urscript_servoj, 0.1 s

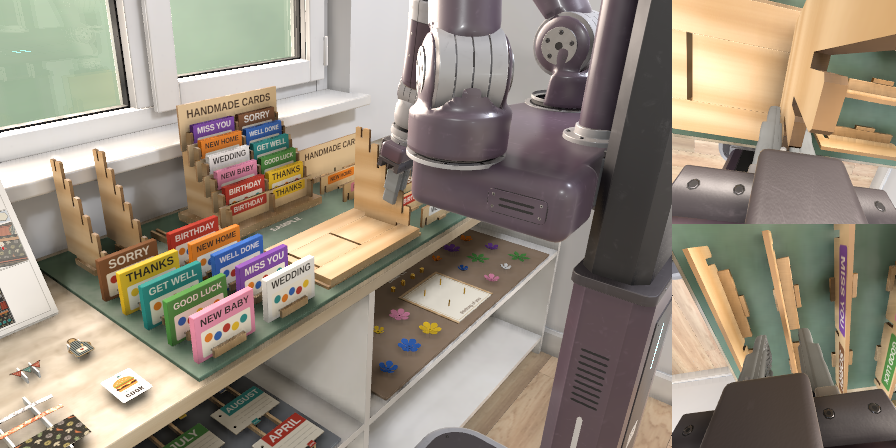R joints 3 32 30 113 -22 6 -71, 361 -216 853, 0 -4 -100, 100 0 0, 30. L joints -48 19 58 85 -40 14 88, 329 -62 850, 20 0 -98, 0 -100 0, 10. Torso joints 740. Base. Camera -298 857 1289, 59 -69 -42, -76 -65 1
servoj([0.0577, 0.5571, 0.5211, 1.9673, -0.3877, 0.1028, -1.2427]) # right
rq_move(173) # right
servoj([-0.8448, 0.3390, 1.0054, 1.4755, -0.7057, 0.2374, 1.5299]) # left
rq_move(229) # left
set_torso([0.740])
set_base([0.000, 0.000, 0.0000])

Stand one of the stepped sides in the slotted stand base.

servoj([-0.8464, 0.3420, 1.0141, 1.4647, -0.7125, 0.2376, 1.5386]) # left
rq_move(255) # left
